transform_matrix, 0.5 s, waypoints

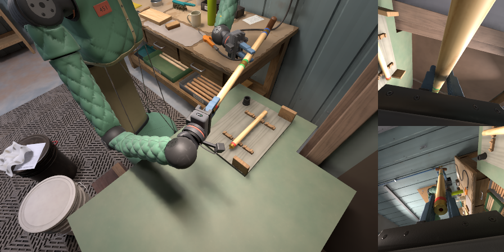R 728 -173 298, 1 100 -1, -5 -1 -100, 23. L 737 133 293, 87 -50 0, 0 1 100, 26. Camera 909 -563 752, -37 48 -80, 85 51 -9
right matrix: 0.999 -0.053 0.010 0.728 -0.010 -0.010 1.000 -0.173 -0.052 -0.999 -0.010 0.298; gripper: 0.023
left matrix: 0.496 0.003 0.868 0.737 0.868 0.007 -0.496 0.133 -0.008 1.000 0.000 0.293; gripper: 0.026

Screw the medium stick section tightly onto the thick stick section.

right matrix: 0.786 -0.619 0.014 0.728 -0.018 0.000 1.000 -0.174 -0.618 -0.786 -0.011 0.299; gripper: 0.000
left matrix: 0.498 0.004 0.867 0.737 0.867 0.000 -0.498 0.133 -0.002 1.000 -0.004 0.294; gripper: 0.000
